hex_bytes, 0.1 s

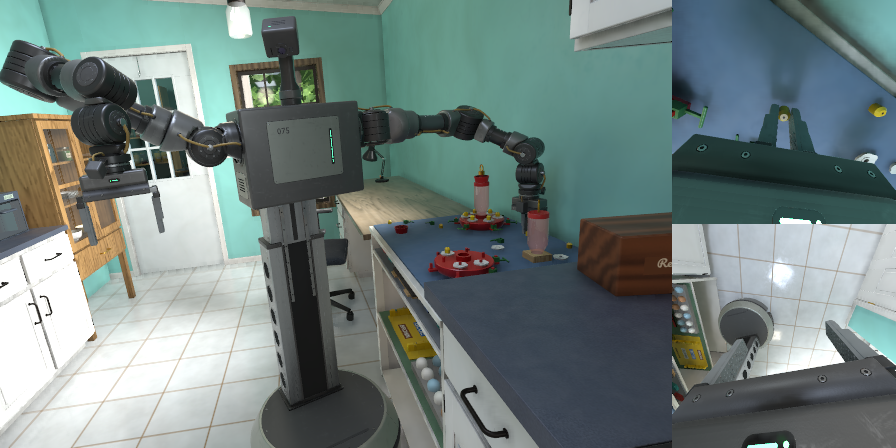R -431 171 740, 0 100 0, -90 0 -44, 110. L 647 438 1330, 0 100 0, 40 0 -92, 16. Base. Camera 481, -2 25 97, 100 10 0

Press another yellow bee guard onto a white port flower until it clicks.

80080080080080080000075884972A8107F07C7FF3800800800
